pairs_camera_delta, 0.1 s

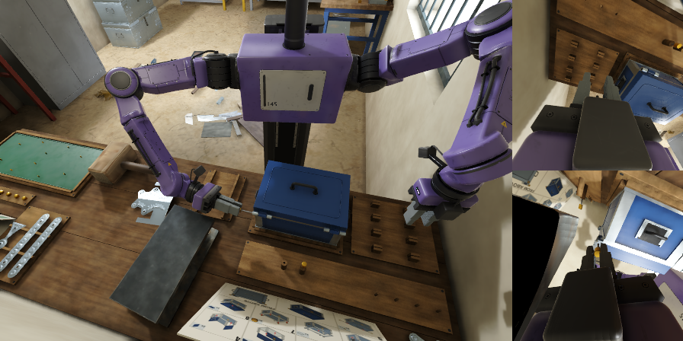R -59 115 727, 93 34 -13, 26 -35 90, 13. L 375 110 558, 5 62 78, -99 -5 10, 27. Base. Camera 765, -4 -62 -78

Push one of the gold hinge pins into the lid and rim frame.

R: position x=+8 y=+1 z=-1 rotation rx=-0.1 ry=+0.1 rz=+0.0 grip=-12 | L: position x=+0 y=+0 z=+0 | base forward=+0 left=+0 turn_left=+0.0
